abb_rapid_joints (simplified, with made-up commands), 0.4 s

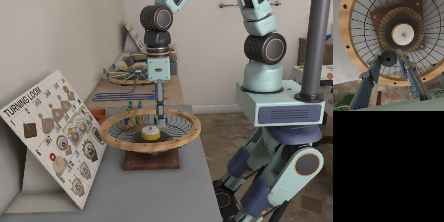R joints -20 19 13 114 -5 48 -144, 394 227 152, 0 0 -100, 1 -100 0, 38. Torso joints 334. Base. Camera 384 1102 487, -1 -94 -34, -100 2 -3
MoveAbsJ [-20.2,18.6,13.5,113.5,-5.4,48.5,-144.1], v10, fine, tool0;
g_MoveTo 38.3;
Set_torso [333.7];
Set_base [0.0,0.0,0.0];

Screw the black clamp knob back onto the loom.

MoveAbsJ [-6.9,20.5,21.1,112.7,-9.9,48.6,-171.7], v150, fine, tool0;
g_MoveTo 26.8;
Set_base [-0.1,0.0,0.0];
